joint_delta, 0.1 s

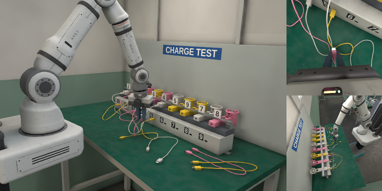R joints 10 31 124 16 17 -44, 519 -60 86, 16 6 -99, 33 -94 0, 15. Torso joints 533. Base. Camera -308 -822 472, 72 66 -23, 68 -73 2

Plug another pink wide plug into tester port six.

R505549436420502726485 B500500500
